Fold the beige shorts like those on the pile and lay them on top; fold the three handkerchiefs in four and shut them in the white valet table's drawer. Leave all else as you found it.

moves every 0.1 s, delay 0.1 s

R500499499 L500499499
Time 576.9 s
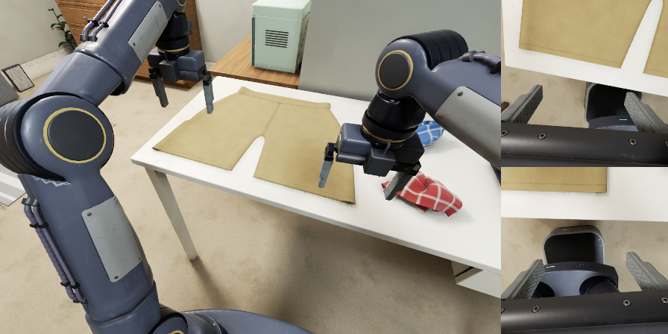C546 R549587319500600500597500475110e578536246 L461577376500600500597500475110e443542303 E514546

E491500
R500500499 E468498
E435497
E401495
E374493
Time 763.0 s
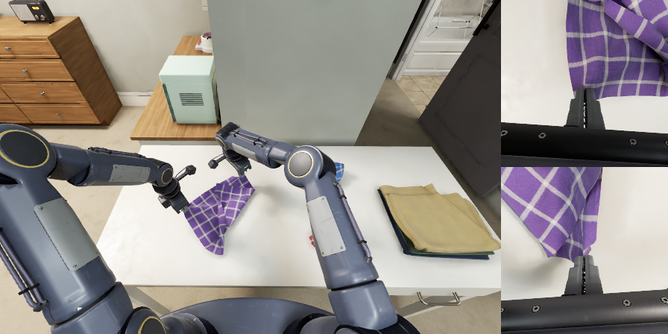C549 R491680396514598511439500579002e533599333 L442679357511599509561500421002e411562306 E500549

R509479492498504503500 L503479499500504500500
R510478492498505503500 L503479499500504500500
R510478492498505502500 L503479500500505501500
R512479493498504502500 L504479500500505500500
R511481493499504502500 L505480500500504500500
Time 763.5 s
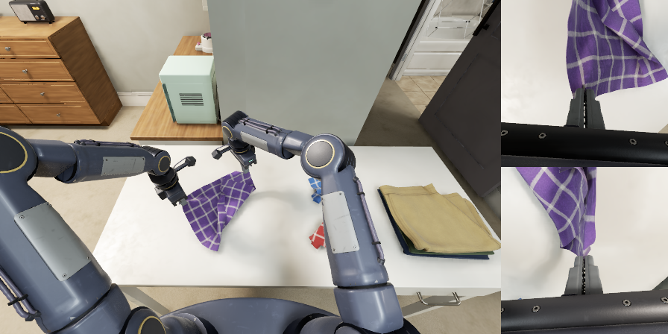C549 R496667392510599506446500584002e541589332 L443667357511599508554501416002e410557301 E500549

R508487495 L503488499
hold
R501500499499500500500
hold
hold
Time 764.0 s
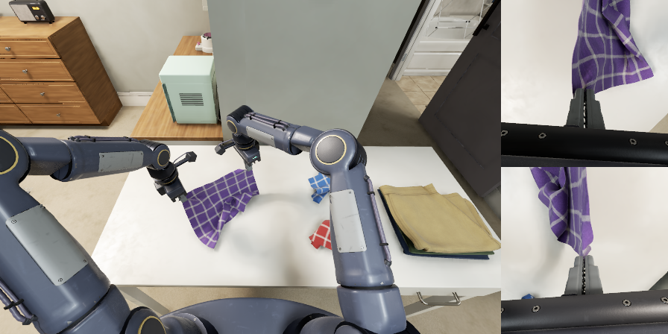C549 R499663391509599505448501585002e545585331 L444663357512599508552500415002e411555298 E500549

hold
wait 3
R506487495500503502500e511494498 L503487501501503500500
R511475491501506503500e521484494 L505475502502506501500
R515469489501507504500 L506470503502507501500
R514471490501507504500 L507471505502507501500
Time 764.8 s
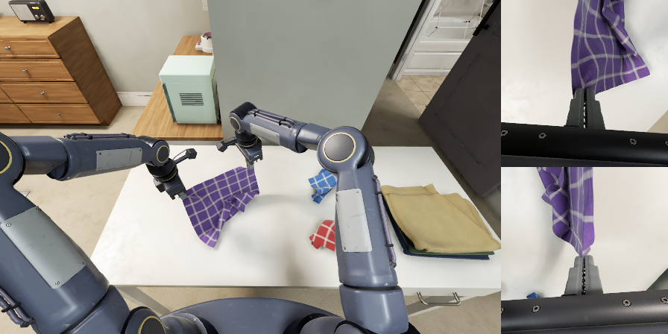C549 R501659389507600505452499588002e549582330 L445658358512599508548502413002e411553296 E500549

R513473492500507504500 L507473506501507501500
R513474493500506504500 L508474508501507501500
R514475493500506504500 L508475509502507501500
R514475494501507503500 L508476510502507500500
R513476496501507503500 L508477510502507500500
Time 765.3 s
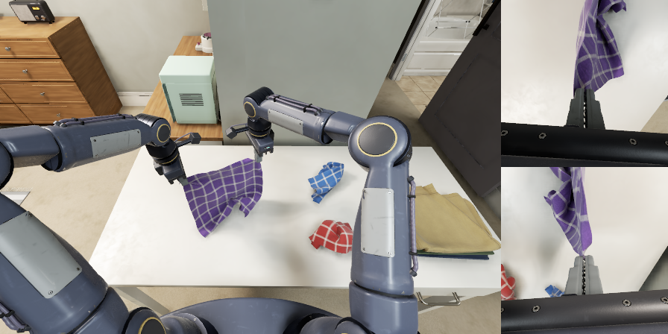C549 R507646385501600506461495592002e559572324 L448646361511599509538504408002e413550293 E500549

R513478498501507504500 L508478511502507501500
R514480498500507504500 L509479511502507501500
R513480499501507504500 L509481512502507501500
R513481501503506504500 L509482513504507501500
R513483503505506503500 L509482515506507501500
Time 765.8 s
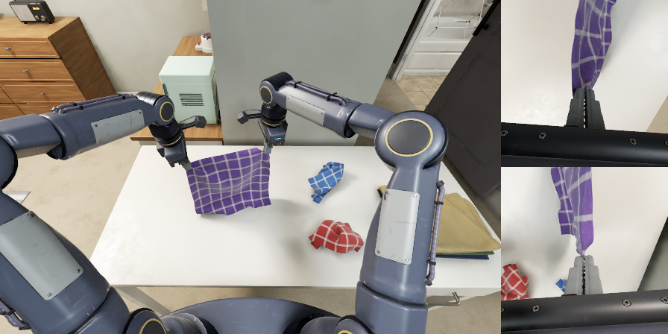C549 R514633384494600508475491596002e566566318 L452633368511599512525508403002e414550294 E500549

R513483504505507503500 L510482517506507501500
R513483505505507504500 L511484519506507501500
R513484506506506504500 L511485522507507501500
R514485507506506503500 L511485524507507500500
R513486508506506503500 L512486524506507500500
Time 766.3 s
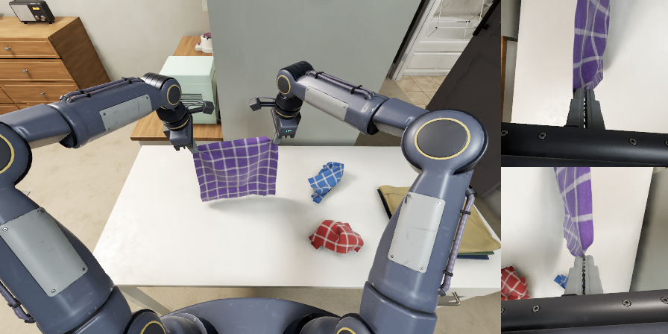C549 R520625387490598517487482597002e572560312 L457625377512597519513518402002e417551297 E500549

R513487510506507504500 L511487526506507501500
R513488510506507504500 L512488527507507501500
R512489510505506503500 L512490525506506501500e506512517
R507493506503504502500 L507493516504504500500
R503497502
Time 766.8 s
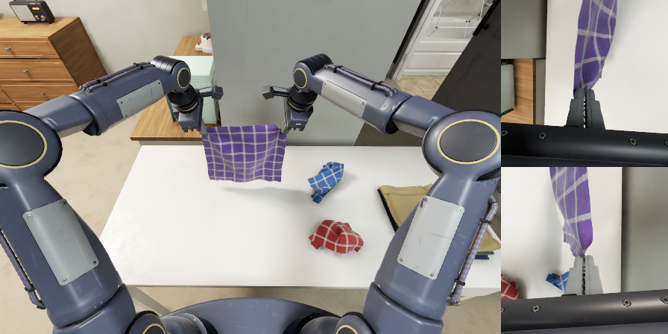C549 R528618392487595529500470595002e576558308 L464618392514595529499530404002e420555305 E500549

R500499499501500500500 L499499499501500500500
L500499498
hold
hold
hold
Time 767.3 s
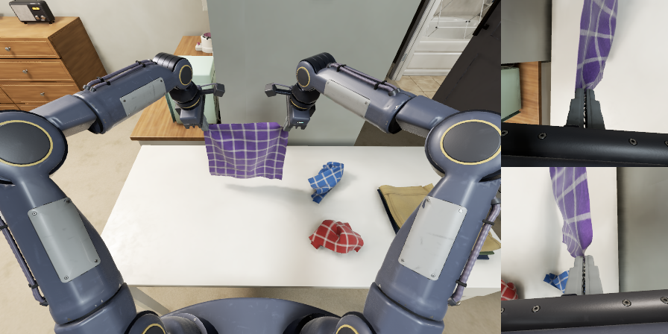C549 R528618393486594531502469595002e577558307 L465617394514594531498531405002e420556306 E500549

hold
hold
hold
hold
hold
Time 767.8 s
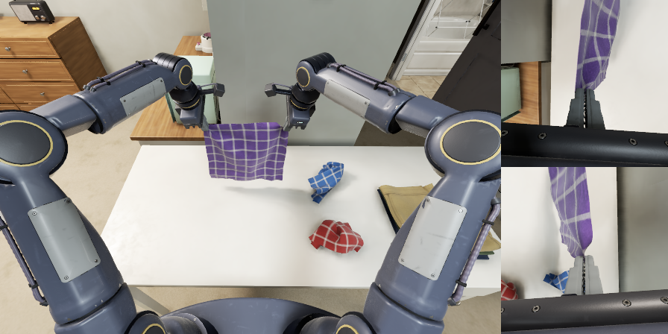C549 R528618393486594531502469595002e577558307 L465618394514594531498531405002e420556306 E500549

hold
hold
hold
hold
hold
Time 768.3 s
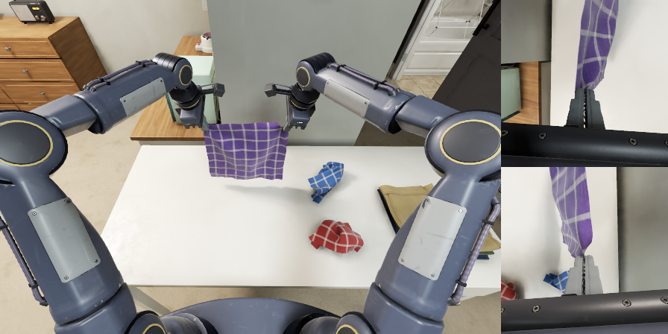C549 R528618393486594531502469595002e577558307 L465618394514594531498531405002e420556306 E500549

hold
hold
hold
R500508498 L500508498
R500517498 L500517498
R500521498 L500521498
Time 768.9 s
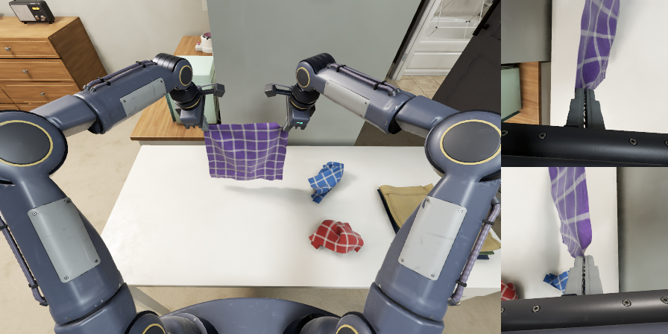C549 R528619393486594531502469595002e577558308 L465619394515594531498531405002e420556306 E500549

R500520497e504507505 L500520497500499500500
R500519496 L499518496
R500518495 L499517496
R500516495499500500500 L499516495499500500500
R500516493498500500500 L499516493
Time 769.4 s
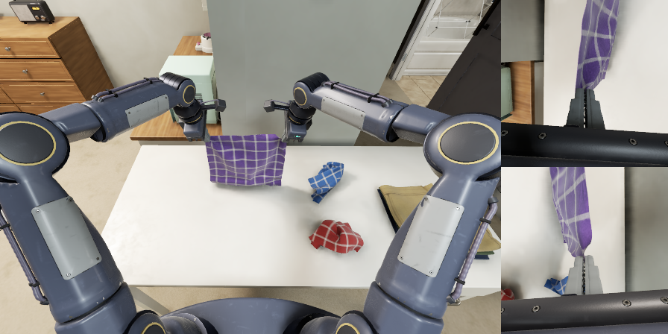C549 R528629392486594531502469595002e579560309 L464629393514594530499531405002e419558307 E500549

R500515490498500500500 L500515490498500500500
R500514487498500500500 L500514487
R500512485498500500500 L500513485498500500500
R500513483498500500500 L500513483
R500512483498500500500 L500512483498500500500
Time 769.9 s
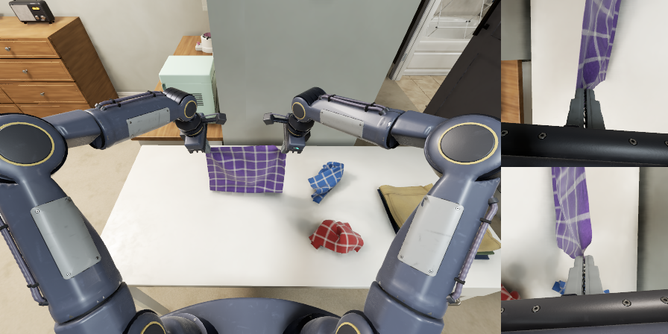C549 R528638387486595527501473596002e580561309 L464638388514595527499528404002e418558307 E500549

R500513481 L500512481498500500500
R500512481498500500500 L500512481498501500500
R500512480498500500500 L500513479498501500500
R500512480498500500500 L500512480498500500500
R500512480498500500500 L500511480498500500500
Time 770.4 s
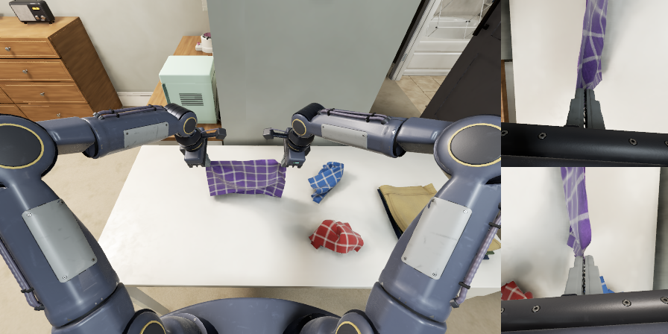C549 R528644379486596524501476597002e581559306 L464644380514596524499525403002e416556304 E500549

R500512481498500500500 L500512481498500500500
R500512481498500500500 L500512481498500500500
R500512482498500500500 L500512482497500500500
R501512483497500500500 L500512483497500500500
R501513483497500500500 L500513483497500500500
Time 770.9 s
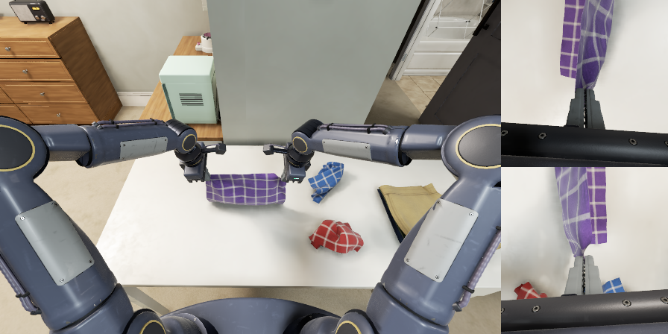C549 R528652368486597521501479598002e582558304 L464651369514597520499520402002e416555302 E500549

R500513483497500500500e504504502 L500513483497500500500
R500512482497500500500 L500512482497500500500
R500512483496500500500 L500512483497500500500
R500512483497500500500 L500512483497500500500
R499512483497500500500 L500513482497500500500
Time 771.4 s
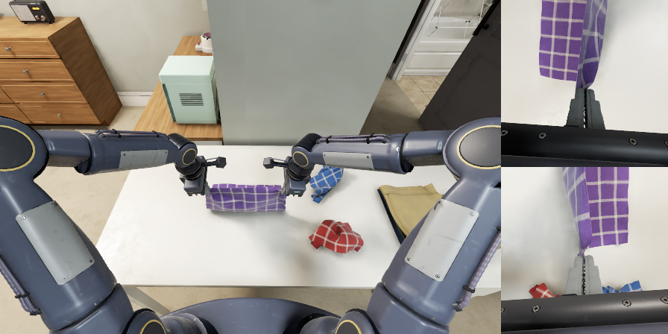C549 R528659360486598515501485599002e583559305 L464658361514598515499515401002e415555302 E500549

R500512482497500500500 L500512482497501500500
R500512482496500500500 L500512482496501500500
R500512483497501500500 L500512483496500500500
R500512482497501500500 L500512483497500500500
R500512482497500500500 L500512482497500500500
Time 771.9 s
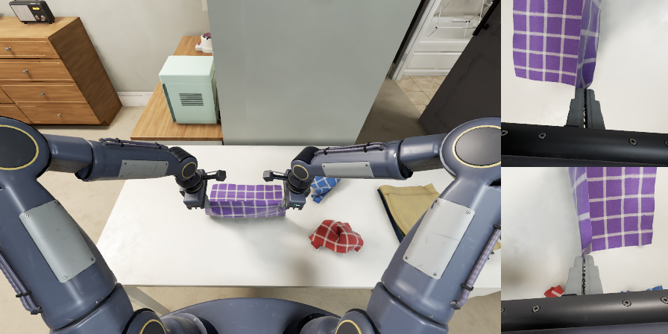C549 R528665351486599509502491600002e583559306 L464665352514599509499509400002e415556303 E500549

R500511484497500500500 L500511483497500501500
R500507489498500500500 L500507490
L500502496
hold
hold
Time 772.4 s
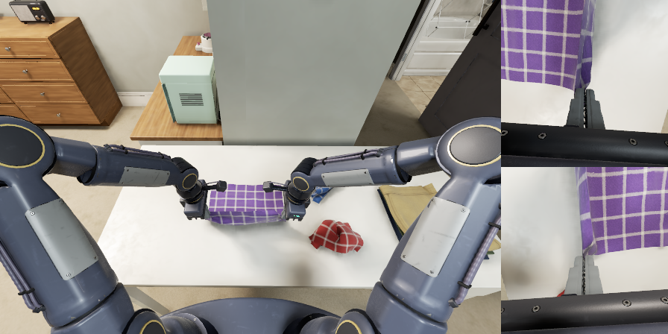C549 R528670345486599505502495600002e583560307 L464670346513599505499505400002e415557304 E500549

L500499499
hold
R500499504499500500500 L500499503499500500500
R500499511498500500500 L500499510498500499500
R500500516498500500500 L500500516497500499500
R499500517497500500500 L500500518497500500500
R499500518497500500500 L500500517498500500500e497513512
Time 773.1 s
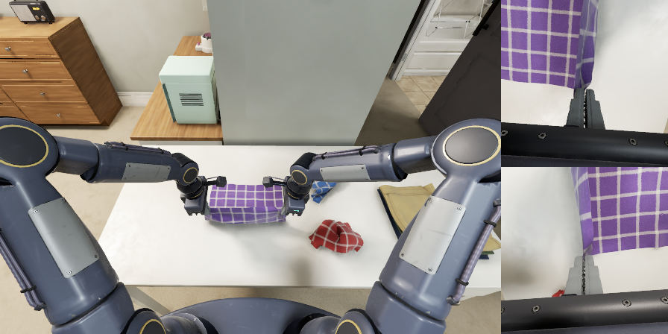C549 R528670349486599503501497600002e583563309 L464670350514599503499503400002e415559307 E500549

R500500517498500500500 L500500516498500500500
R500500517498500500500 L499500517497500500500
R500500516497500500500 L500500517497501500500
R500500516497500500500 L500500516498500500500
R500501516498500500500 L500501516498500500500
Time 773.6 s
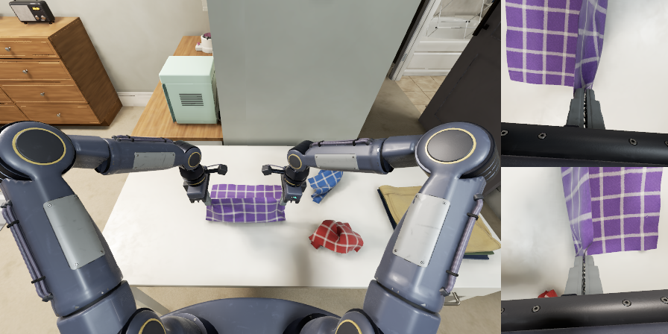C549 R527671358486599498501502600002e583569314 L463671359514599497499497400002e414566312 E500549

R500503516498500500500 L500502516497500500500
R500504516497500500500 L500504516497500500500
R500506516497500500500 L500506516497500500500
R499508515497500500500 L500508515497500500500
R500509515497501500500 L500509515497500500500
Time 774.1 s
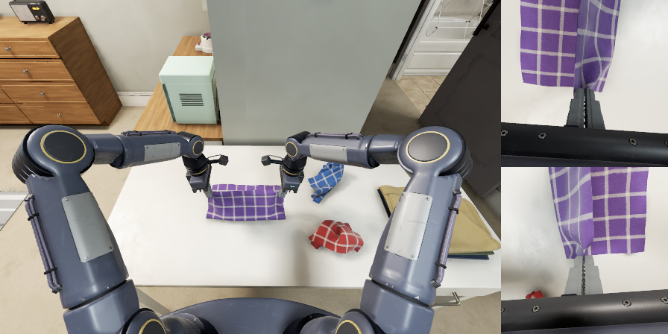C549 R527673367486599493501507600002e580575320 L464673368514599492499492400002e416573319 E500549

R500509515497501500500 L500510515497500500500
R500510514497500500500 L500510514497500500500
R500510513497500500500 L500510513498500500500
R500510513497500500500 L500510513498500500500
R500510512497500500500 L500511512497500500500
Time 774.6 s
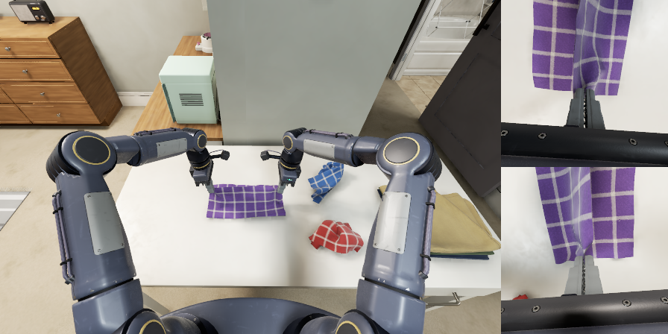C549 R527678375486598487501514599002e577585326 L464678376514598487499487401002e420582325 E500549

R500512512497500500500 L500512511496500500500
R500513511497500500500 L500512511497500500500
R500513510497500500500 L500513511497500500500
R500513510497500500500 L500514510497500501500
R500515510497500500500 L500514509497500501500
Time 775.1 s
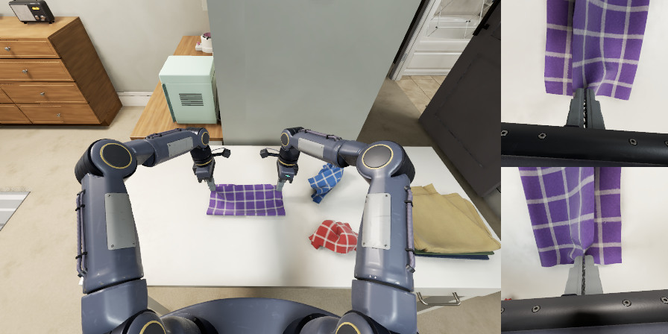C549 R527685382486597481501520598002e571595331 L464685383514597480499480402002e424592331 E500549

R500515509497500500500 L501514509497500500500
R500512506 L500512507
R500506502499500500500 L500506503499500500500
L500500499
hold
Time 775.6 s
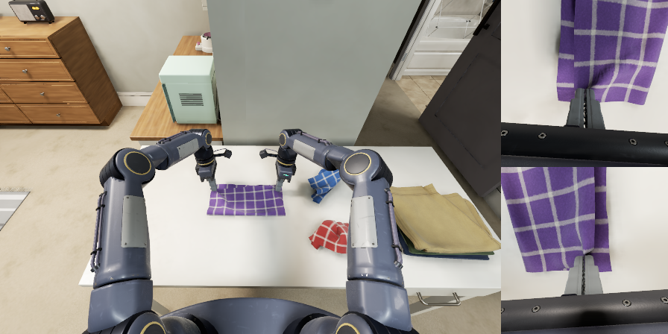C549 R527691386486596476501524597002e566604334 L464691387514596476499476403002e430602334 E500549

hold
hold
hold
R500499500
hold
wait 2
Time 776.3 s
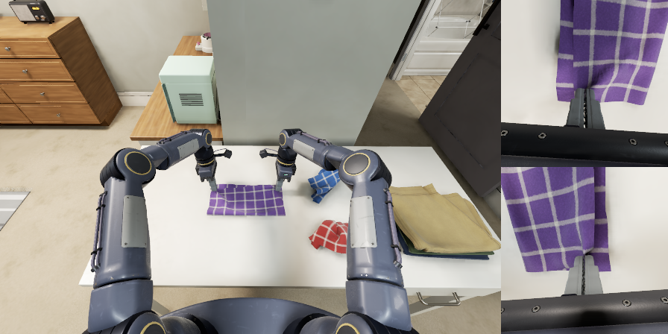C549 R527691386486596476501524597002e566604334 L464691387514596476499476403002e430602334 E500549

R500501499 L500501500
R501504499500500500515 L500503501500501500514
R501504500 L500504502
R501501501500500500525 L500502502500500500524
R500499503 L500499503
R500498505500500500511 L500498504500500500521
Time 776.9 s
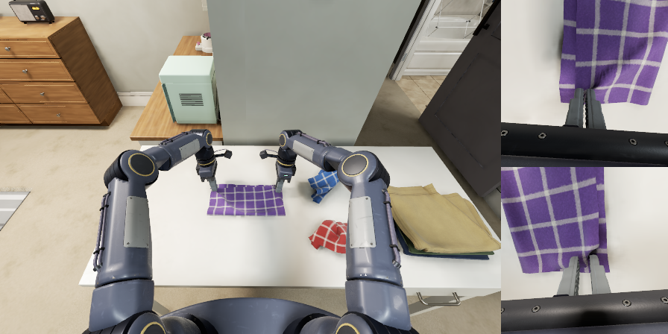C549 R528693387486596476501524597021e566605334 L464693388514596476498476403011e431604335 E500549

R499498504 L500498505
R500497504 L501497504
R500495506 L500495505
R500493507500500500504 L500493507501500500504
R500491508503500500500 L500491508503500500500
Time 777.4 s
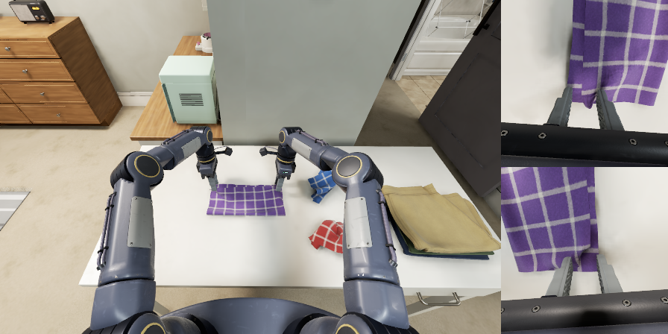C549 R528691390486596476501524597032e563607335 L464691391514596476498476403032e433606336 E500549

R500488508506500500504 L501488508506500500504
R501484506508500500500e510485496 L501484506508500500500
R500481503509500500500e514482495 L500480504509500500500
R500475500511500500500 L499475500510500500500
R500471496512501500500 L499471496512500500500
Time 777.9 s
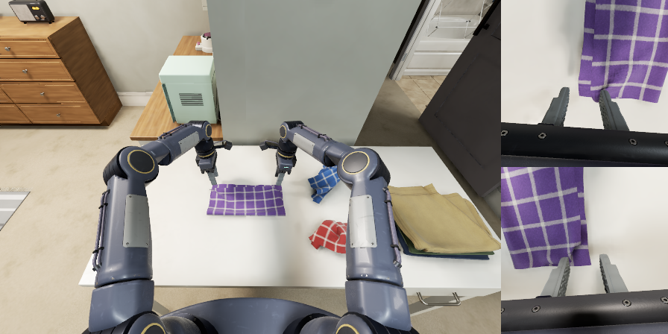C549 R528685394486598486501514599040e566601334 L464685395514598486498486401040e431599334 E500549

R501466491512501500500 L499467491512500500500
R501467489511500500500 L500467489511500500500
R500479492 L500479492507500500500
R500493497502500500500 L500492497
hold
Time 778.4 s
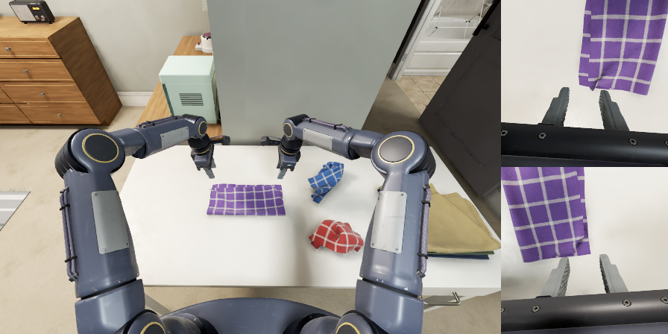C549 R528670391486599505502495600040e574583326 L464670392514599505498505400040e423580326 E500549

hold
R509494493500507500500 L497496496500499500500
R519489487500514500500 L493493494499497500500
R524487484500517501500 L492492493499497500500
R524489484500518501500 L492493493499497500500
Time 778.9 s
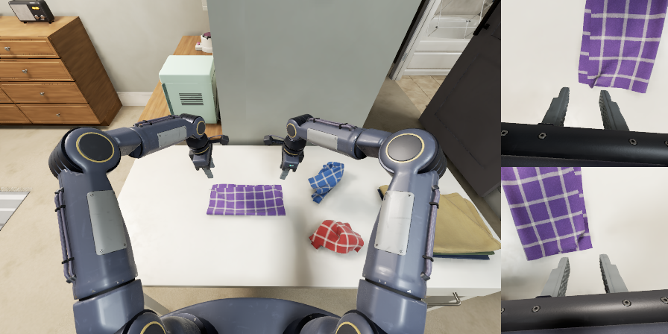C549 R531668389487599507511495599040e577579323 L462669391514599505500505400040e422578324 E500549

R524490484500518501500 L492494493500497500500
R524490484500517501500 L491494493500497500500e493497496
R524491483500517500500 L492493494499497501500e493498496
R525492482500517500500 L492493494499497501500e496497496
R524493482500518501500 L492494494499497500500
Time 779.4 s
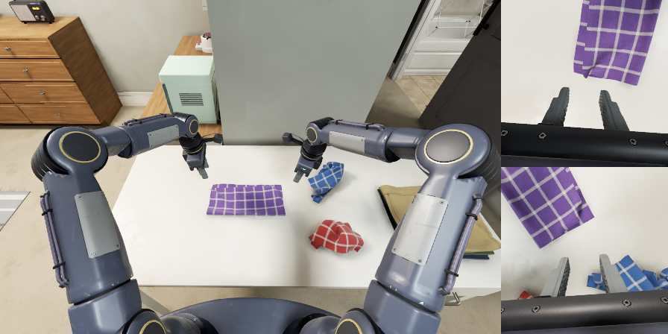C549 R544663381488599511543495590040e584568313 L458665388513599504506503400040e419575321 E500549

R525493481499518501497 L492494493499497500500
R525493481499518501500 L492493493499497500500
R525494481500517500500 L493494493500497500500
R525495480500517500500 L493494494500496501500
R525495479500517501500 L493495494499496501500
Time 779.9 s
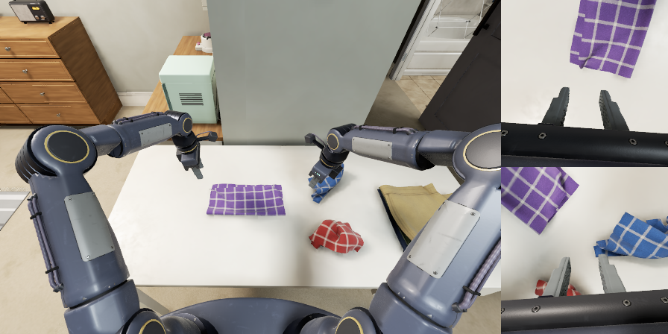C549 R557660371491599514570496571037e588559301 L454662385513599504511502401040e416572318 E500549

R526496479500517501500 L493495494499497500500
R525497479500517500500 L493494494499497500500
R525497477500517500500 L493494494499497500500
R525497477500517501500 L493495494499497500500
R526497477500518501500 L493495494500497501500
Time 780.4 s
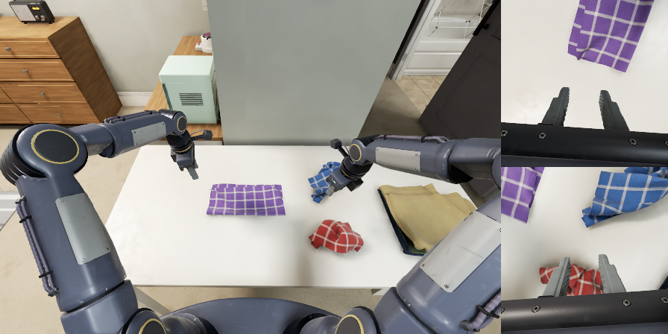C549 R571658360495598517589497546037e590552290 L450660383512599503518501402040e415569315 E500549

R527498477499518501500 L494495493500497501500
R527498476499518500500 L494496494500497500500
R526499476500517500497 L494496494499497500500
R526499476501517502500 L494496494499497500500
R526500476503516504500 L494496494500497500500
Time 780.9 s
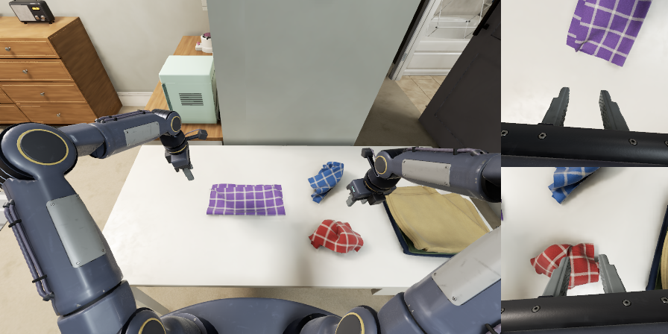C549 R585657348499598518599498515037e590546280 L447658380511599503523500403040e413566313 E500549

R528500473504516505500 L494496494500496500500
R529501471505516506500 L493496493500496501500
R530502469505516506500 L493496493500497501500
R531503468505515506500 L493496493500497500500
R531503467505515506500 L494496493500496500500
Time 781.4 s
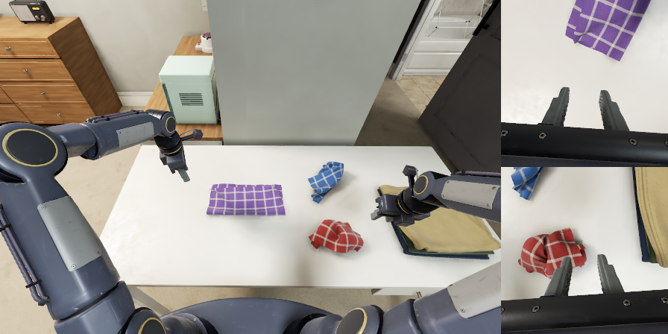C549 R599658334496597525599508485034e590543267 L443656377510599503529500404040e412564310 E500549

R533504465505515507500 L493496492500496500500
R533505464505515507500 L493496493500496500500
R532506464506516506500e509503483 L494497493500496500500
R532507464506516506500 L494497493499497500500
R532508464505516506500 L494497493500497500500
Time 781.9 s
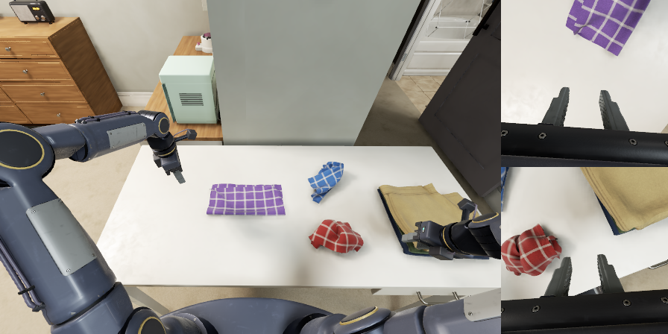C549 R616661316494593536589522460034e592543257 L440654374510599504536500407040e411561306 E500549

R531509466505515506500 L495497494500497501500
R530509467505515506497 L495497494500496501500
R529510468505516507500 L495497495500496500500
R527510470505516506500 L495497495500496500500
R525511473505515506500 L496498495500497500500
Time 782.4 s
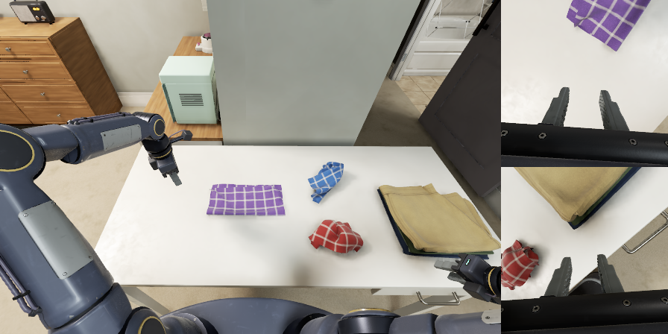C549 R631665300494589545573535441034e599548250 L438654372509600504541500409040e410559303 E500549

R522511475505515506500 L497498496500497500500
R520512479505516506500 L497499497500497500500
R518512482506515506500 L497499498500496500500
R515514485508514507500
R512516487510512508500 L500499499500499500500
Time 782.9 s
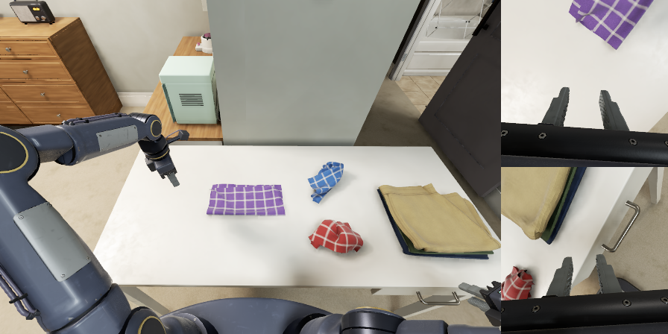C549 R644672286499583556547550427031e608556243 L436653370508600504548500412040e410558302 E500549

R511521490511510509500 L500499499
R510526491512508509500
R509531491512508509500
R509535492512509509500
R508537493512509509500
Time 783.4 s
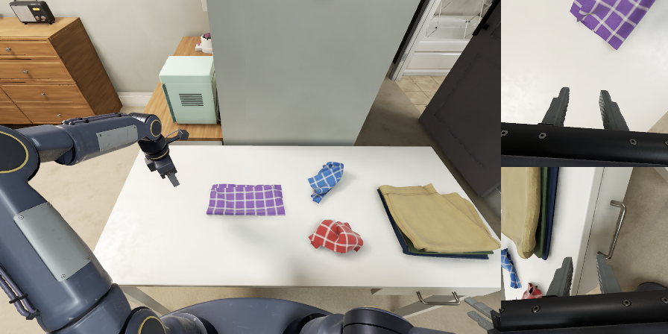C549 R650685281498570572524570433031e619573232 L436653370508600504548500412040e410557302 E500549

R506540495512509509500
R505541496512508508500
R504540498512508508500
R502524499507505505500
R499509499
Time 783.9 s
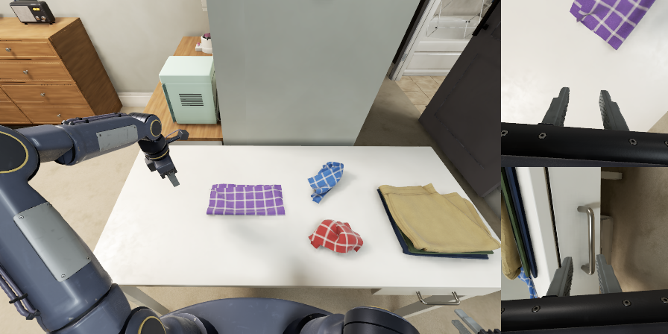C549 R654706279500552585502585448031e626603222 L436653370508600504548500412040e410557302 E500549

R499499499
hold
hold
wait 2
L498500499
hold
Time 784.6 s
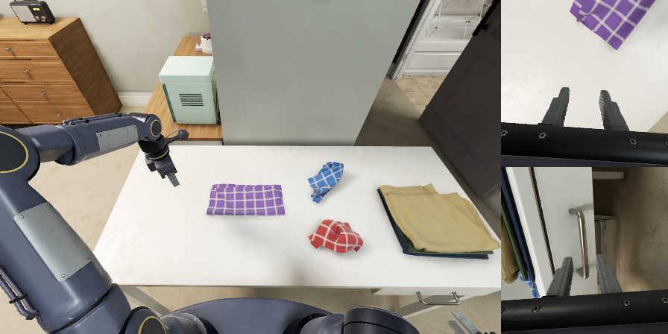C549 R654709279501550586500586450031e627606221 L436653370508600504548500412040e410557302 E500549

hold
hold
R499502504501501500500
R499504509
R499505511
R499505510
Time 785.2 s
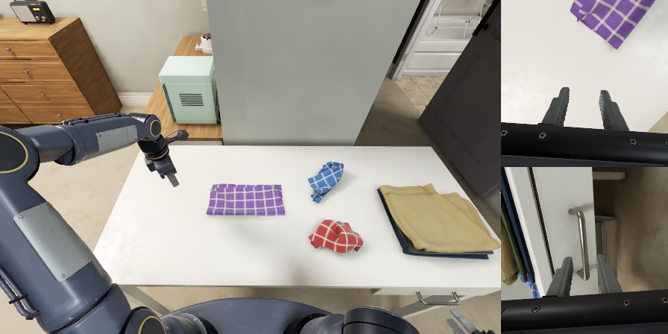C549 R654710281501550587499587450031e627607222 L436653370508600504548500412040e410558302 E500549

R499506510
R499505509
R499503506
hold
hold
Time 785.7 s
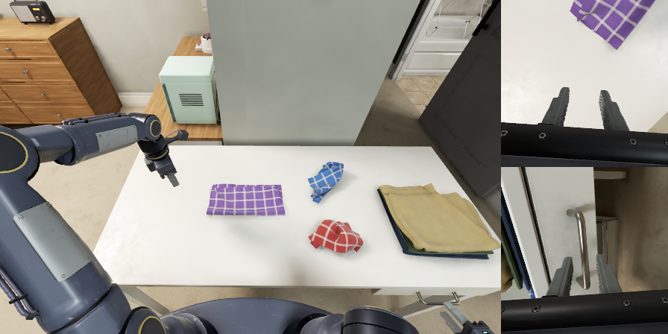C549 R654713286501550587499587450031e628610223 L435653370508600504548500412040e410558302 E500549

hold
R499499500
R499501502
R499502504
R500502504
R500502504
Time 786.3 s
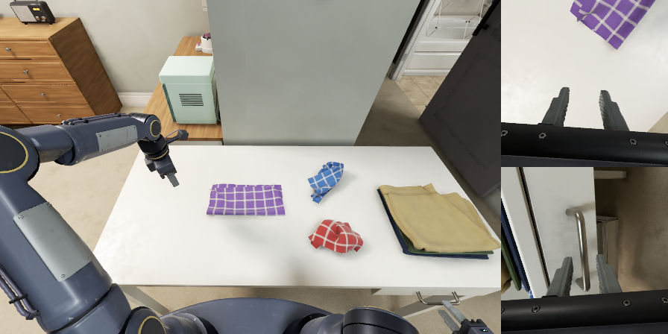C549 R654713287501550587499587450031e628611224 L436653370508600504548500412040e410558302 E500549

R500502504
R499502505
R499502505
R499502505
R500502504
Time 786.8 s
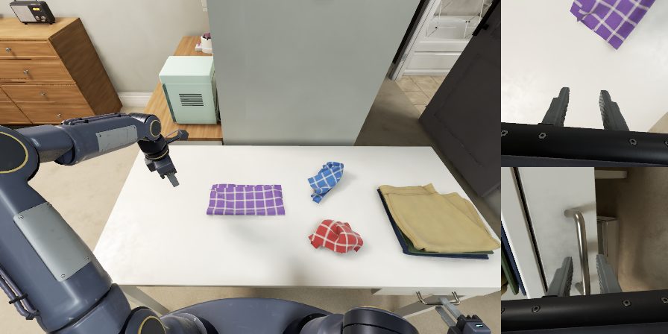C549 R654715289501550587499587450031e629613225 L435653370508600504548500412040e410558302 E500549

R499501503
R499500501
hold
hold
R500499499500500500487
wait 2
